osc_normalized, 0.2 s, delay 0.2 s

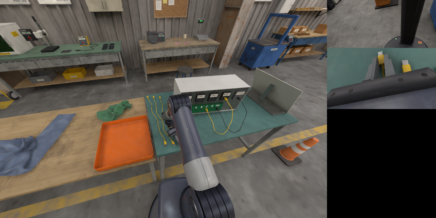R 423 26 15, -69 -46 -56, -56 83 0, 16. Base. Head 0 45. Camera 23 154 760, 71 0 -70, 0 -100 0

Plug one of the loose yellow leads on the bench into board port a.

[0.001, 0.001, 0.036, 0.000, 0.000, 0.000, 1.00, 0.000, 0.000, 0.000, 0.000, 0.000]
